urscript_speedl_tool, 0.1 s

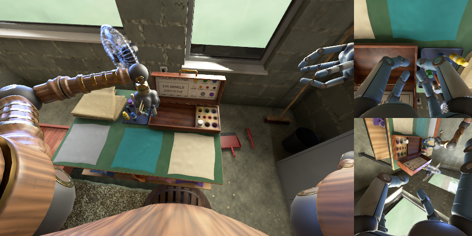R 538 387 469, -80 56 22, -28 -67 69, 40, tips 0 -30 179, 146 0 157, 0 30 179, -146 0 157. L -163 674 469, 1 100 0, -77 0 -64, 33, tips 0 26 179, 26 0 179, 0 -26 179, -26 0 179. Camera 1630, 0 85 53, 100 0 0

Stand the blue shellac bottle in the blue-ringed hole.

speedl(in_tool([0.000, 0.000, 0.000, 0.00, 0.00, 0.00]), a=5) # right
rq_move(202) # right
set_thumb([0.000, 0.000, 0.000]) # right
set_index([0.000, 0.000, 0.000]) # right
set_middle([0.000, 0.000, 0.000]) # right
set_ring([0.000, 0.000, 0.000]) # right
speedl(in_tool([-0.138, 0.120, -0.008, 0.00, 0.00, 0.00]), a=5) # left
rq_move(214) # left
set_thumb([0.000, 0.000, 0.000]) # left
set_index([0.000, 0.000, 0.000]) # left
set_middle([0.000, 0.000, 0.000]) # left
set_ring([0.000, 0.000, 0.000]) # left
